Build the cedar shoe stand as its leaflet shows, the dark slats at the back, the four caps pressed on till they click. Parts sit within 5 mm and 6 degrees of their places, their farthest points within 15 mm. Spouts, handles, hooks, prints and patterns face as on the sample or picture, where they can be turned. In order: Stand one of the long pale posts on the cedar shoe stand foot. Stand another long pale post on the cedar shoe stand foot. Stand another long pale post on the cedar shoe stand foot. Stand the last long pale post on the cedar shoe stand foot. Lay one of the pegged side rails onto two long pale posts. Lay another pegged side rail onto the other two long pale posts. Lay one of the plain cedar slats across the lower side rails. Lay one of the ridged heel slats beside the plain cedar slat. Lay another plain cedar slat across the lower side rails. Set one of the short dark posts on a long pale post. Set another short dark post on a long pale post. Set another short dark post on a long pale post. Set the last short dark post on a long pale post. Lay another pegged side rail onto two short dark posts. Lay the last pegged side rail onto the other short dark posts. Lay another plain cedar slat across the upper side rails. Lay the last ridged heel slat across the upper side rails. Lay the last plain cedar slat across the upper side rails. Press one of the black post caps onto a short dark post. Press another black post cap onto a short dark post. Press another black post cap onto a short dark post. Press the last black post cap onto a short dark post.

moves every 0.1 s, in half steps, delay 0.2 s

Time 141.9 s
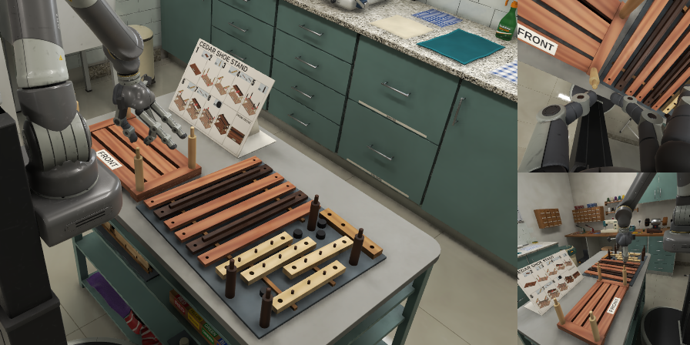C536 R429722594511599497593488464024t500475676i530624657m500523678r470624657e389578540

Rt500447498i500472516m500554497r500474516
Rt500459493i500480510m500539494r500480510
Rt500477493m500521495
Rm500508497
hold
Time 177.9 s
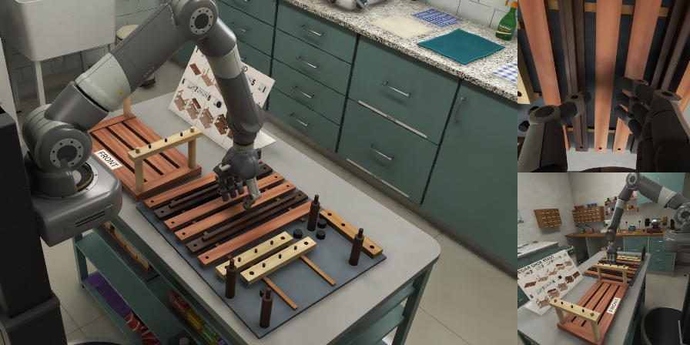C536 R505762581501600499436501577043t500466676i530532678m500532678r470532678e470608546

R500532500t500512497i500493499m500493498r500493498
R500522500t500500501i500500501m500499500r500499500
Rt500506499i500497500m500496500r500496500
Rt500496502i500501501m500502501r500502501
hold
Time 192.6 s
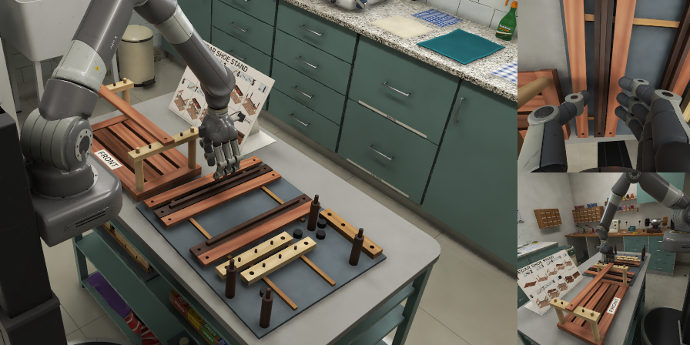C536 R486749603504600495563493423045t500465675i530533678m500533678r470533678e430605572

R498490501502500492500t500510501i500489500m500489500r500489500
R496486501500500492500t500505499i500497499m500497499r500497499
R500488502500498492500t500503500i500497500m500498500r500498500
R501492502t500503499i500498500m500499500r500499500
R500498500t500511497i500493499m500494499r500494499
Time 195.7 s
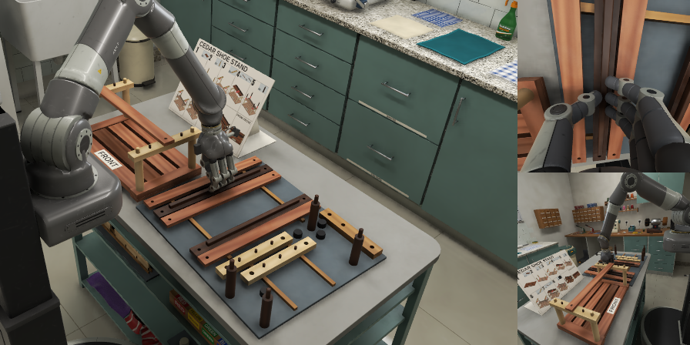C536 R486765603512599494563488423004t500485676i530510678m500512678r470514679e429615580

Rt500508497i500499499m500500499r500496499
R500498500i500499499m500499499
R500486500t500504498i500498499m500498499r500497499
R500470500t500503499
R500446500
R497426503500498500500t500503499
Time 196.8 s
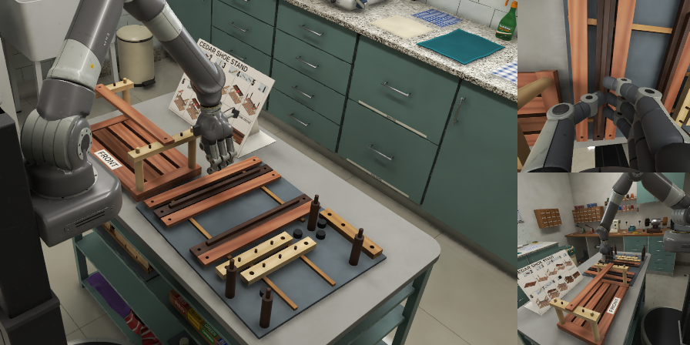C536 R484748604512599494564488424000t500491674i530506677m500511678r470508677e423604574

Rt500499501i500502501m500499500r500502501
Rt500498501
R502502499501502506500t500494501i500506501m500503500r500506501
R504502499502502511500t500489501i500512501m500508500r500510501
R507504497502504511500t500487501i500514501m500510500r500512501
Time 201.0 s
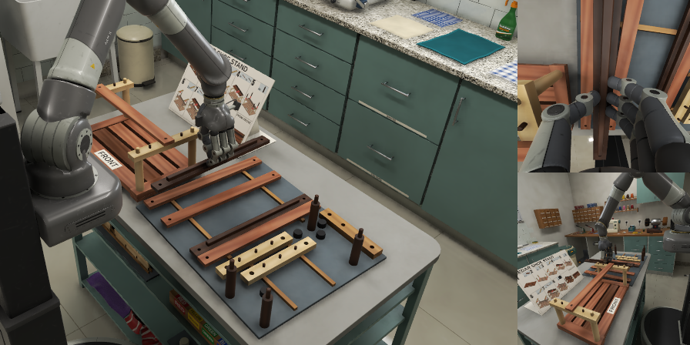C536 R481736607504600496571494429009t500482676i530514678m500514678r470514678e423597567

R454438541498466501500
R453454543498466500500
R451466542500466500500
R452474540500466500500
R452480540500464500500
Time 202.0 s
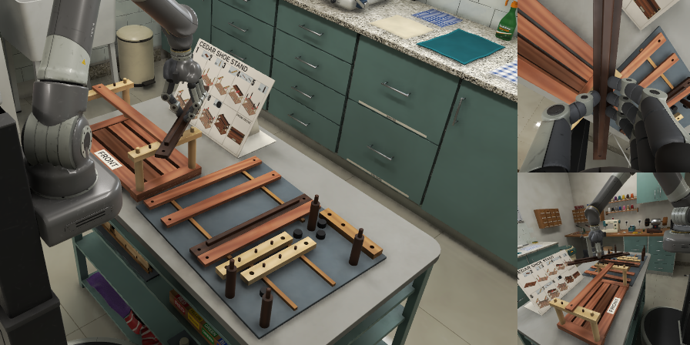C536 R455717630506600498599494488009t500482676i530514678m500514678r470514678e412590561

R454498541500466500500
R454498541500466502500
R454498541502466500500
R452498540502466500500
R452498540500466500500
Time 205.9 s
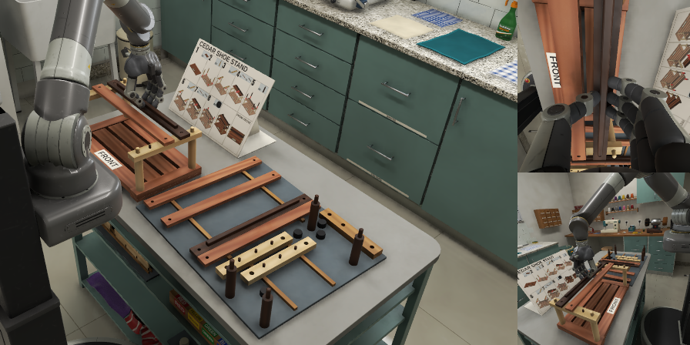C536 R422729660504600503574495567009t500482676i530515678m500515678r470514678e407604576

Rt500497500i500503500m500503500r500503500
Rt500496500i500504500m500504500r500504500
Rt500489500i500510500m500510500r500511500
Rt500482500i500516500m500516500r500516500
Rt500487500
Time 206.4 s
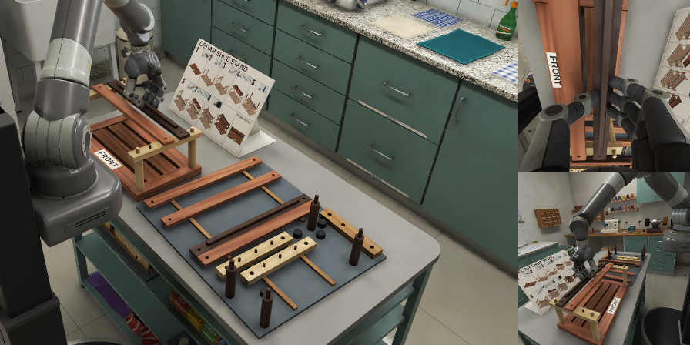C536 R422729659504600504574495567018t500478676i530519678m500519678r470519678e407604576

hold
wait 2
Rt500498500
hold
R500500500498500500500
Rt500498500
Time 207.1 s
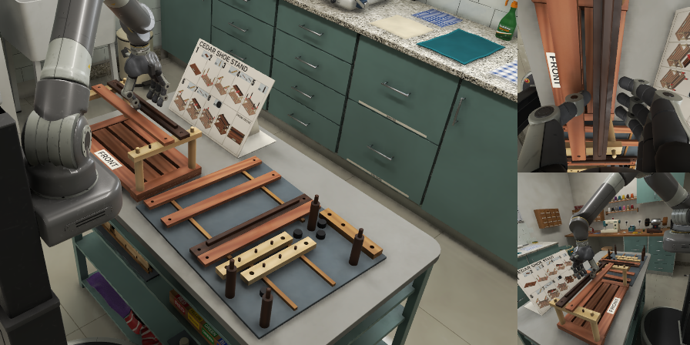C536 R422729660504600504574494567046t500465676i530534678m500534678r470534678e407604576

R500498500t500498500
R498488500t500498500
R500474498t500498500
R513462487502492500500t500499500
R531456472502482500500t500501500
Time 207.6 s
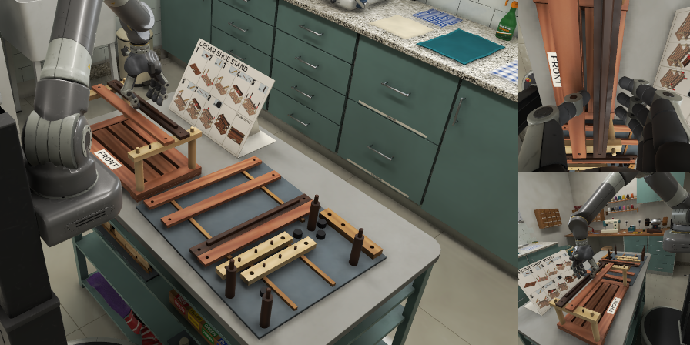C536 R422727660504600503574495567047t500463676i530534678m500534678r470534678e407604576

R546464459500472498500
R554480451500468498500
R555494449500466500500
R557498448500466500500
R560500446502466499500
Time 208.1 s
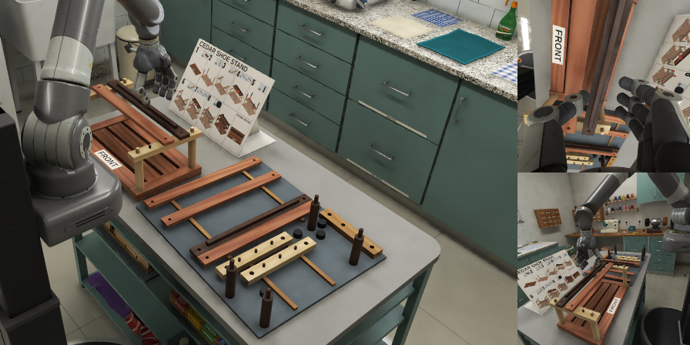C536 R434719649504600506554493584047t500464676i530534678m500534678r470534678e415593565

R557500448502466499500
R557500448502466500500
R559500448500466500500
R557500448500466498500
R557500448502466499500
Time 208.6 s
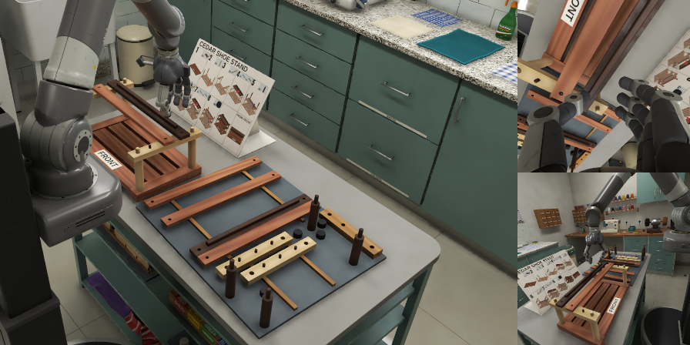C536 R449719635503600509526491596047t500464676i530534678m500534678r470534678e423588557

R557502448502466500500
R559502448502466500500
R557506448502466500500
R557512448502464500500
R557518448502464500500
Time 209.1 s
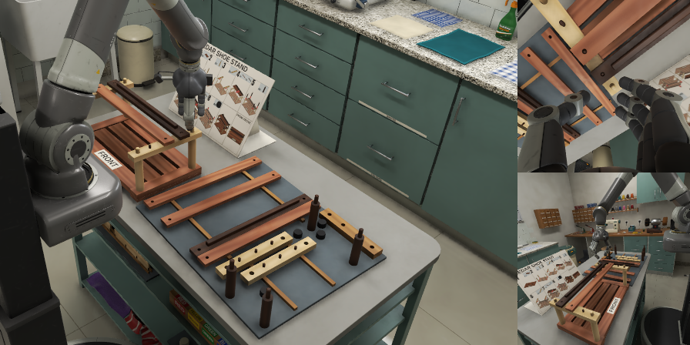C536 R466720619500599512490488599047t500464676i530534678m500534678r470534678e436585545

R559522448501466502500
R557532448501466502500
R557542450502466500500
R554556451502468500500
R554570455502470500500
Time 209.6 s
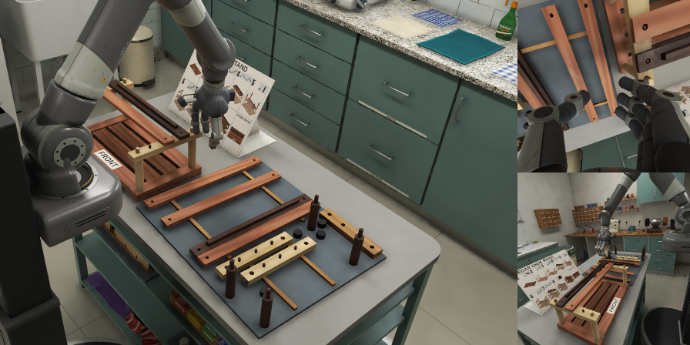C536 R482728605494599513457486589047t500464676i530534678m500534678r470534678e450588538

R544584461500474500500
R534592469500480500500
R521590480500486500500
R513584489
R505566495500498498500
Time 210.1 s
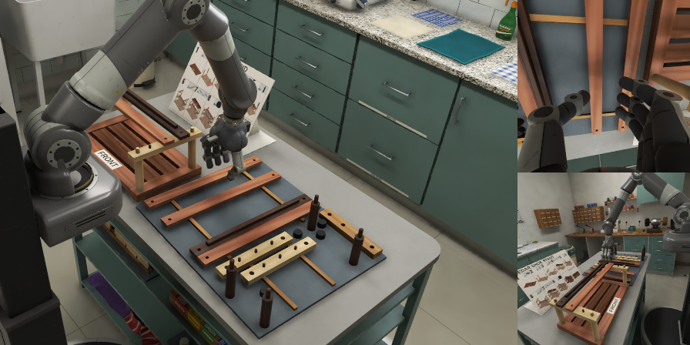C536 R492748595490599512439485578047t500464676i530534678m500534678r470534678e465599537

R500542498502498499500
R500520498
R500506498
hold
hold
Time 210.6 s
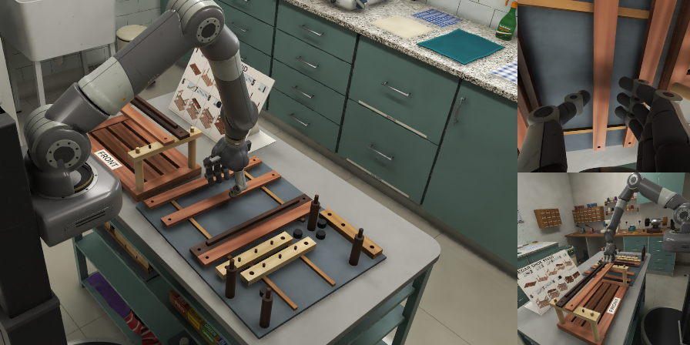C536 R494761594490599512437485576047t500464676i530534678m500534678r470534678e473609540

hold
R500512502
R498524501
R498532501
R500534500
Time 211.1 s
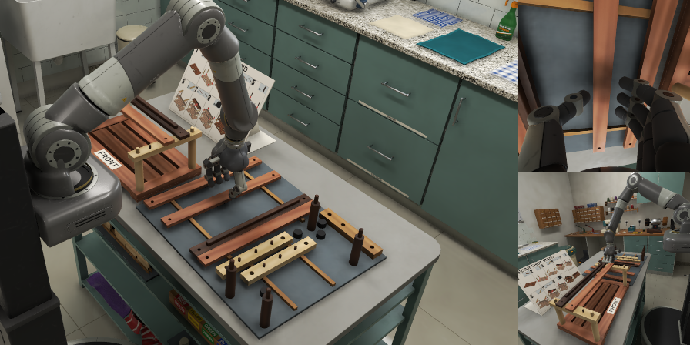C536 R493763594490599512437485576047t500464676i530534678m500534678r470534678e474610541

R500530498
R500524500
R500512500
hold
hold
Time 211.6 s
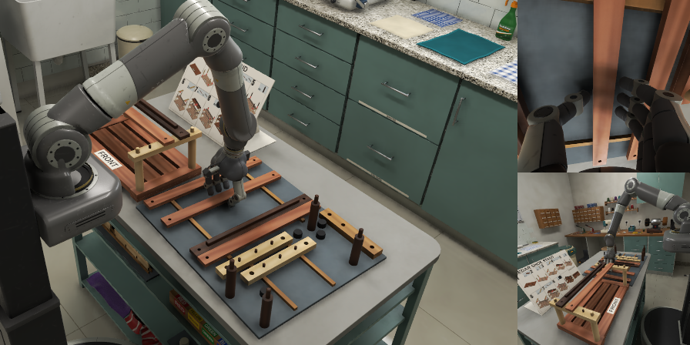C536 R493771595490599512438485577047t500464676i530534678m500534678r470534678e477616544

hold
Rt500505500i500495500m500495500r500495500
hold
Rt500505500i500495500m500495500r500495500
Rt500505500i500495500m500495500r500495500
Rt500504500i500495500m500495500r500495500
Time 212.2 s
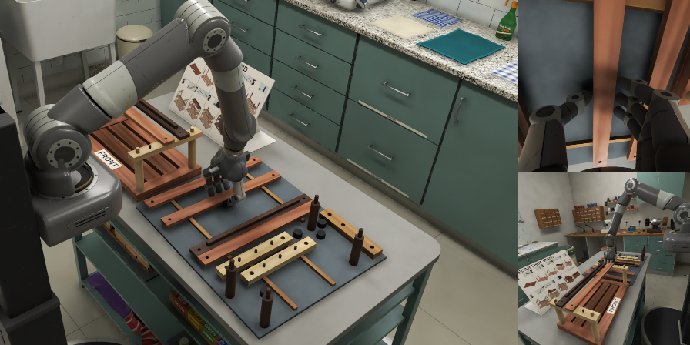C536 R493771594491599512437485577039t500468676i530530678m500530678r470530678e477616544

Rt500501500i500499500m500499500r500499500
Rt500508498i500497499m500497499r500496499
Rt500517494i500493497m500493497r500492497
Rt500523491i500489496m500489496r500489496
Rt500522492
R500492500i500489497m500489497r500489497
R500478500
R500454500
R498430500500502500500e471450485
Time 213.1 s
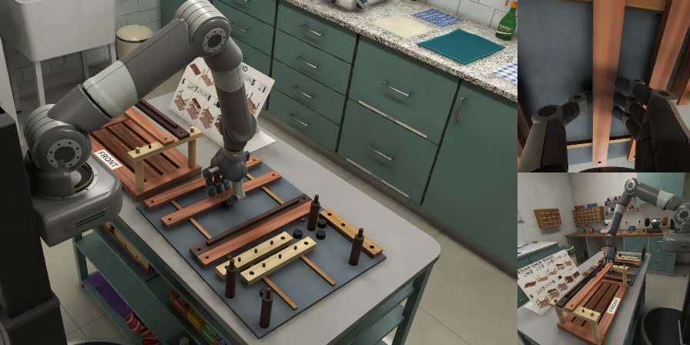C536 R493770595491599512437485577033t500471675i530527677m500527677r470527678e476616544

R497412503
R491404504498504501500
R486400507498508501500
R477398511500510502500
R465404519500516500500
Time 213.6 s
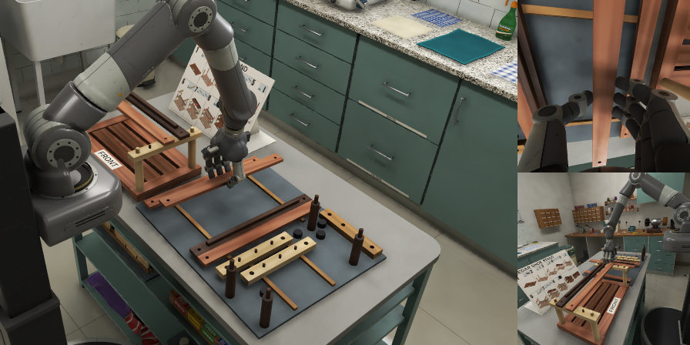C536 R492748595491599512440485578033t500471675i530527677m500527677r470527678e465598537

R451412524500522500500
R440426529500526502500
R431446533500532502500
R426468536500534500500
R424484536500534500500
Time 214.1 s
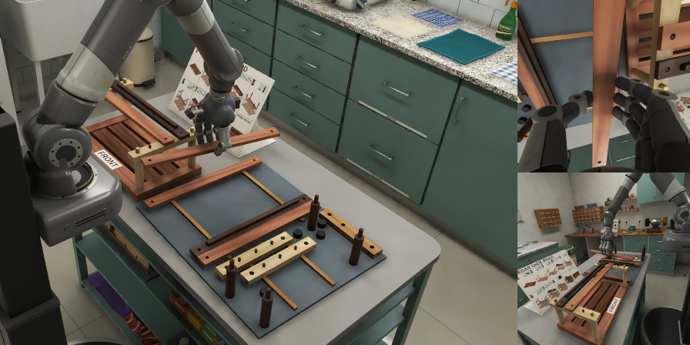C536 R481725601493599514454485587033t500471675i530527677m500527677r470527678e449586533

R424494536500534502500
R426498536500536502500
R426500536500534500500
R426498536500534500500
R426496536500534500500
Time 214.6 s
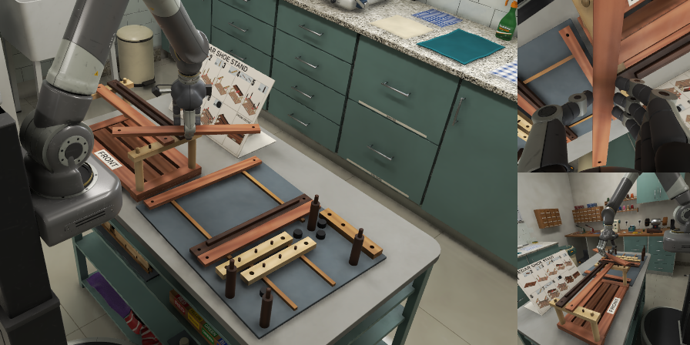C536 R458721612498599515489485598033t500471675i530527677m500527677r470527678e432581540

R424498536500534500500
R424498536500536500500
R426500536500536500500
R426500536500536500500
R424498536500534500500
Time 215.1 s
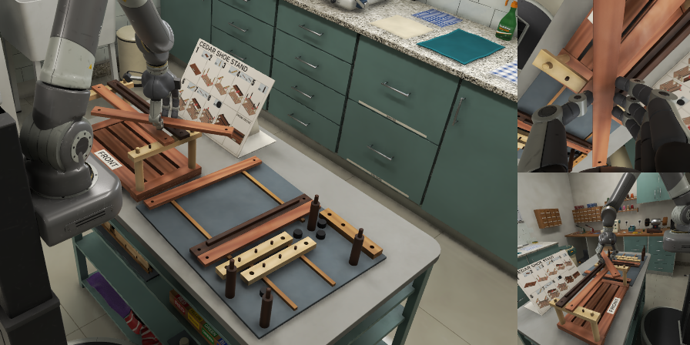C536 R440721621503599515519485597033t500471675i530527677m500527677r470527678e421580545

R424496538500534498500
R424498536500534498500
R426500536502534500500
R426500536502536500500
R431506533500534500500
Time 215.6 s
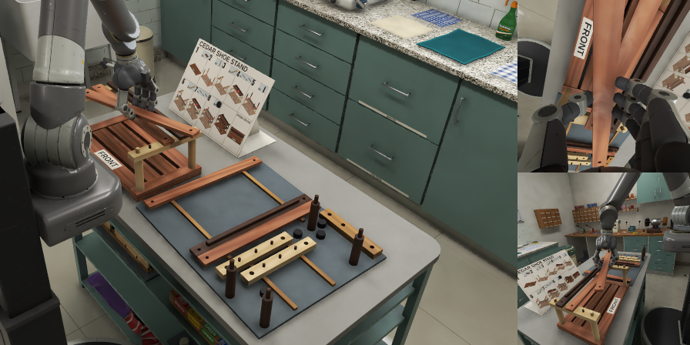C536 R419720631509599513550485585033t500471675i530527677m500527677r470527678e406583552

R437520531500528500500
R456530523500520500500
R479532510502510500500
R494524501
R500510498
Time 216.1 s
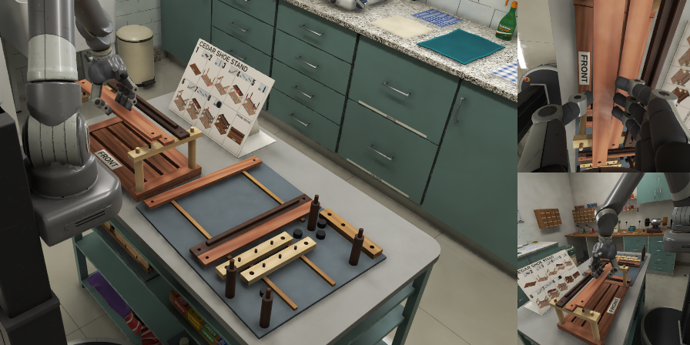C536 R401725640512599510572485568033t500471675i530527677m500527677r470527678e394589560

hold
R500498500500500500500
hold
hold
R502502499
R502506499498500501500
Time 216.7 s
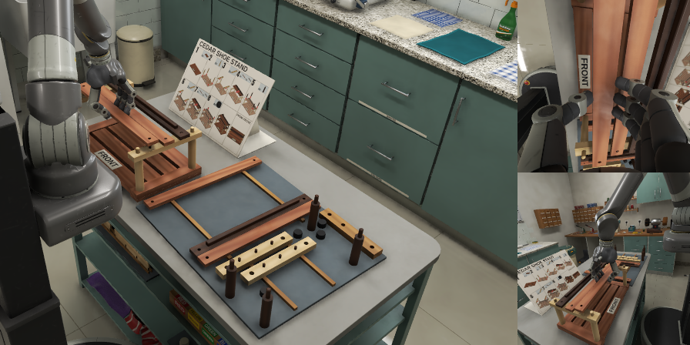C536 R400728640512599510573484567033t500471675i530527677m500527677r470527678e393591562

R500510498497500503500
R500510498497500503500
R500510498
R500510498
R500510500
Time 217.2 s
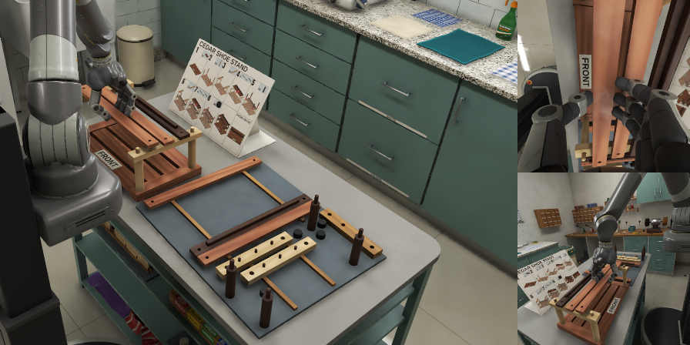C536 R401730640510599508573487567033t500471675i530527677m500527677r470527678e394592563

R500510500
R500510500
R500510500
R502512500
R500500500
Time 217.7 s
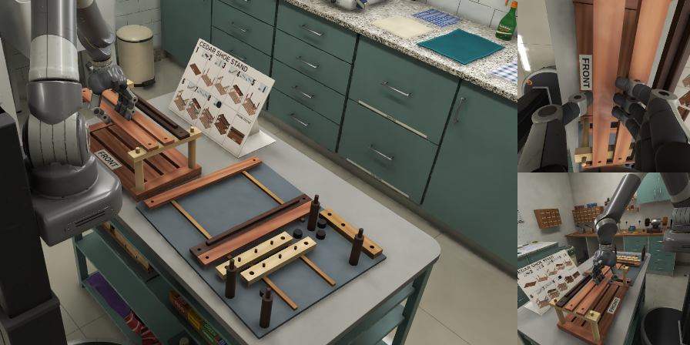C536 R401733640510599508573487567032t500471675i530527677m500527677r470527678e394593565

hold
hold
hold
R502500500
hold
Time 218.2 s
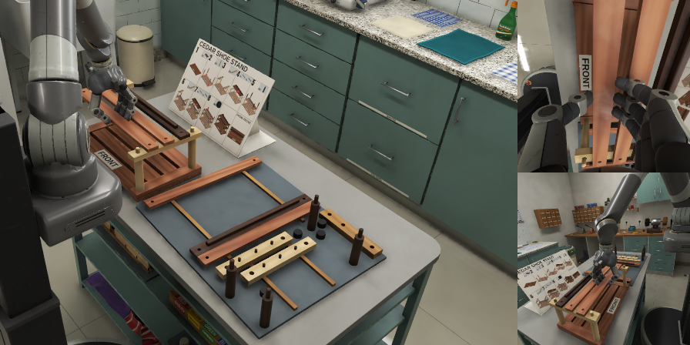C536 R400733640510599509573487567032t500471675i530527677m500527677r470526678e394593565

Rt500519494i500490498m500490498
Rt500509498i500496499m500496499r500495499
Rt500499500i500501500m500501500r500501500
Rt500499500i500502500m500502500r500502500
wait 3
R502498500t500500499i500501500m500501500r500501500
R500496498
R500494498i500501500m500501500
R499492498i500501500
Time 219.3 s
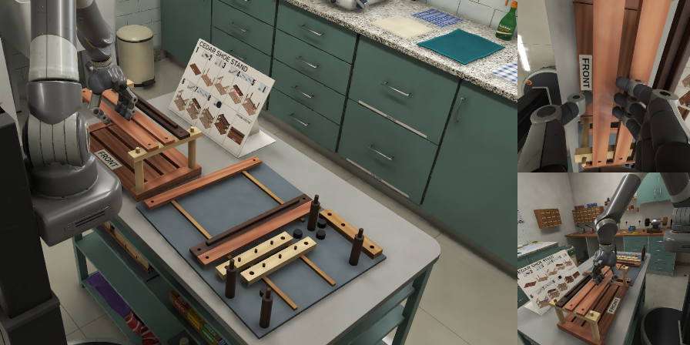C536 R401733640510599508573487567037t500468675i530528677m500528678r470528678e394593565

R500488500
R500482500r500501500
R506476499t500500501m500501500
R513470495t500499501r500501500
R518472494i500501500
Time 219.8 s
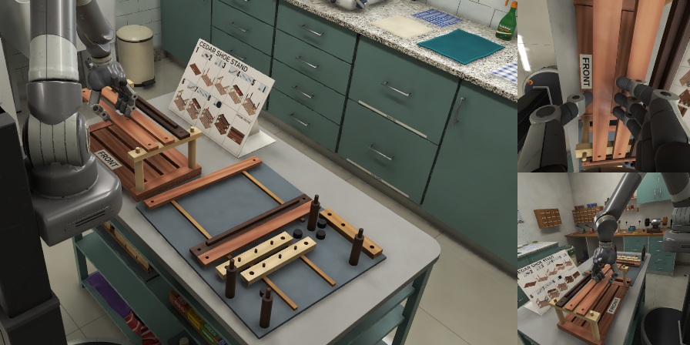C536 R401729640510599508573487567037t500469675i530529678m500529678r470529678e394592563

R516482491
R510492494
hold
R500500500
hold
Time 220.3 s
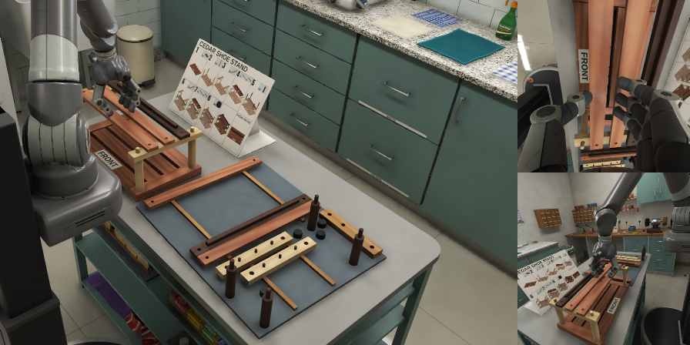C536 R404724638510599508573487567039t500468676i530530678m500530678r470530678e396589560

Rr500501500
Rt500495502i500508503m500506502r500509502
Rt500478506i500531506m500522505r500530506
Rt500461505i500559499m500542504r500559499
Rt500450499i500579478m500547499r500580479
Rt500462496i500560475m500538495r500560475
Rr500532481
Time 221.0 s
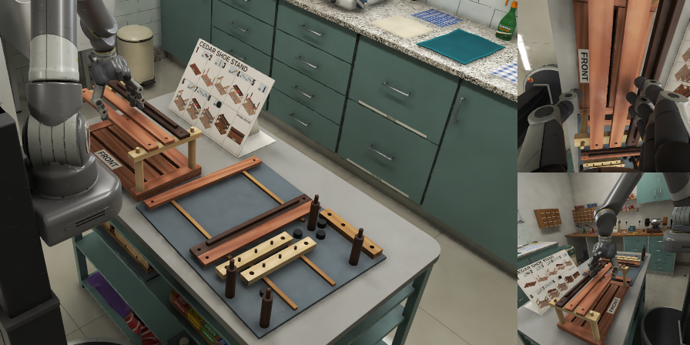C536 R404724638510599508573487567113t500433682i530590678m500569683r470590678e396589560

Rt500487496i500513490r500513490
hold
Rt500497498m500499500
R502488499t500508499m500490500
R504474499t500510499m500488500
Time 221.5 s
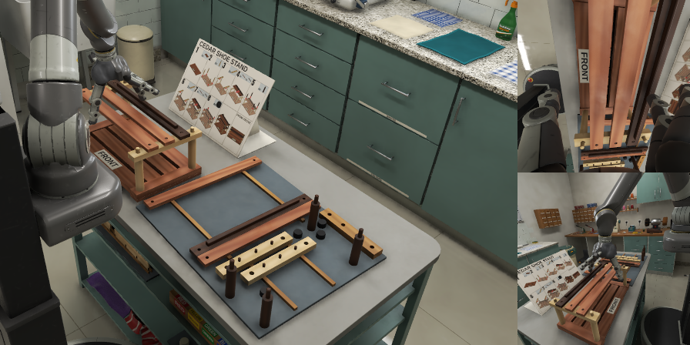C536 R404724638510599508573487567152t500409677i530624657m500590678r470625657e396589560

R523468489502500500500t500510499m500490499
R553468475503500503500t500509499i500501500m500490499
R578480465503500505500t500508500m500489500
R591494460505502505500t500507500m500488500
R596506457505502505500t500507500m500488500
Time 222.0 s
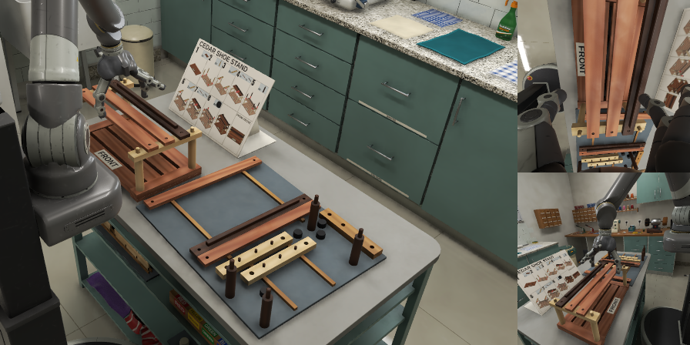C536 R412717635509599510573487567126t500423676i530625656m500572678r470625657e400584554

R596510457504500507500t500507500m500488500
R596510457504500507500t500507500m500488500
R598510457505500505500t500508500m500488500
R596510457505500505500t500509500m500488500
R596512457507502506500t500510500m500488500
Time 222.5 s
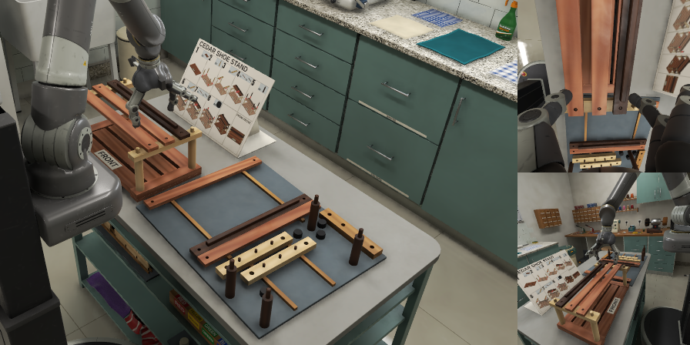C536 R439719623503599515574488566098t500432676i530625657m500554678r470625657e414580547

R597512455507502506500t500510500m500488500
R597510455505500505500t500510500m500488500
R596510457505500505500t500509500m500488500
R596512457505500505500t500510500m500488500
R596510457507500506500t500511500m500488500
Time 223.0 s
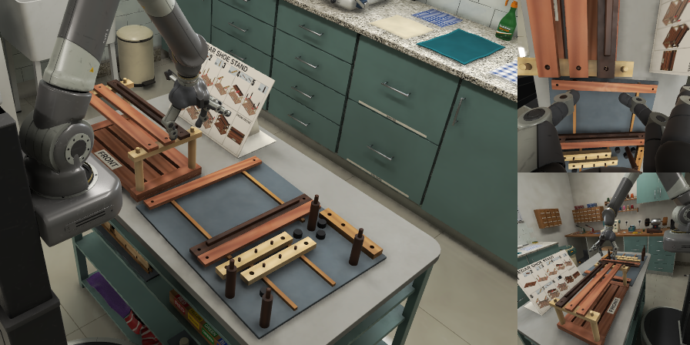C536 R465722611498598520575488565066t500446676i530625657m500536678r470625657e430581541

R596510457507500506500t500512500m500495500
R596510457505500505500t500512500m500496500
R596512457505502505500t500513499m500498500
R596512457507502506500t500513499
R596510457507500506500t500506500m500498500
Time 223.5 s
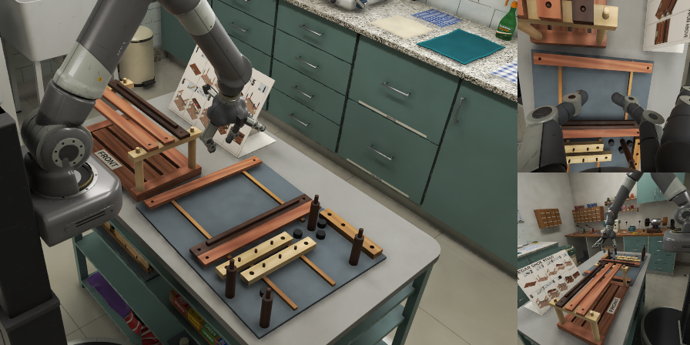C536 R492725599492596526575489565039t500462676i530625657m500524678r470625657e448585534

R596510457505500505500t500506498i500498502m500489496r500498502
R596512457505500505500t500504500i500499500m500499500r500499500
R596512457507502506500t500505500m500503501
R596510457507502506500i500501499m500505502r500502498
R596510457505500503500t500504499i500503497m500494498r500503497
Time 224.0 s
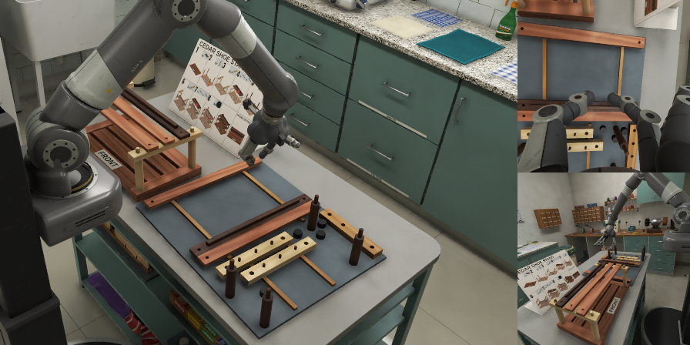C536 R519728586487594531576490564022t500472675i530622659m500518677r470622659e465594527

R596512457505500503500t500501500i500503497m500501500r500503497
R596514457505500505500i500505496r500505496
R596516457507500506500t500500501r500505496
R589520461507502504500i500505496
R578528465505502503500i500504496
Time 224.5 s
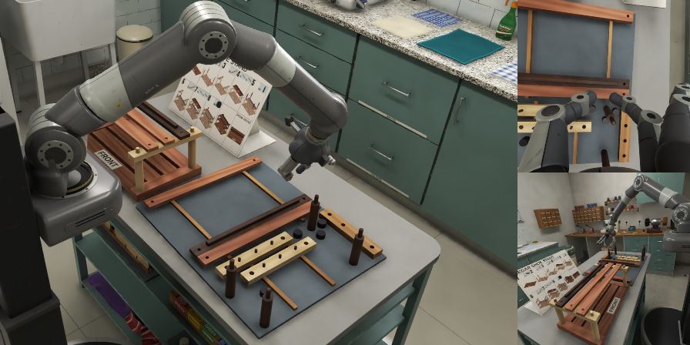C536 R548732573481591537577491564023t500475676i530622660m500521678r470622660e485613519

R553530475i500502498
R527530488502500500500
R509520496
R502508499
hold
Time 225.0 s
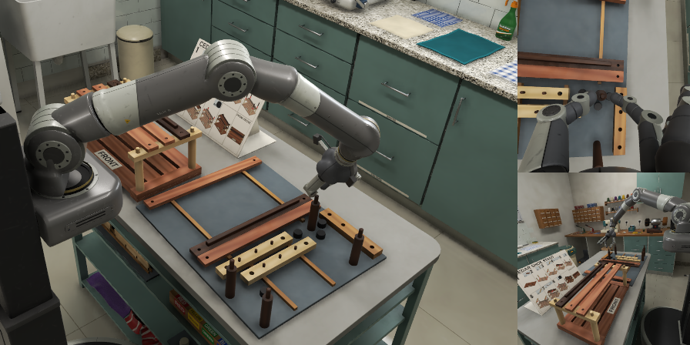C536 R560739567479589539577491563023t500476676i530625657m500522678r470624657e493627516

hold
R500508502
R499516504
R499526504
R500532502
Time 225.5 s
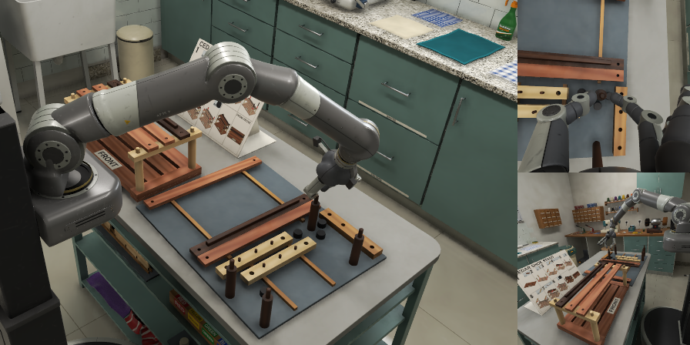C536 R561741567479590539577490563023t500476676i530625657m500522678r470624657e494629516

R498528500
R500520500
hold
hold
hold
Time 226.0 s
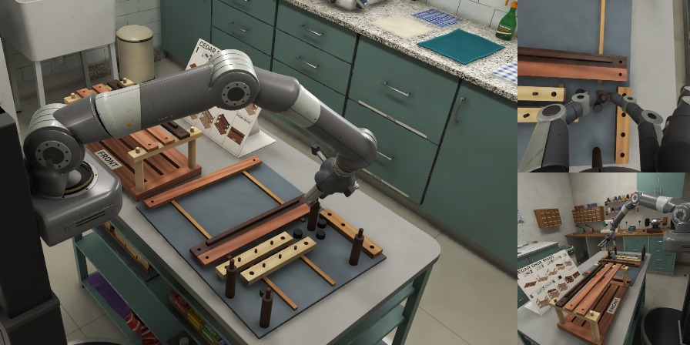C536 R560747568479590539577490563023t500476676i530625657m500522678r470624657e495632517

R500500500
Rt500505500m500496500
Rt500506500m500495500
Rt500506500
Rt500506500m500495500
Rt500506500m500495500
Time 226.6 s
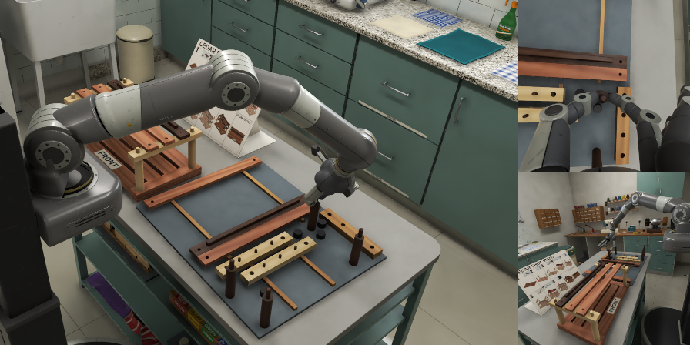C536 R561747568479590539577490563015t500480676i530625657m500518678r470624657e495632517

Rt500506500m500495500
Rt500505498i500499501m500493497
Rt500512494i500494505m500480490r500496503
Rt500520489i500493506m500468482r500493506
Rt500522488i500493506m500466481r500493506
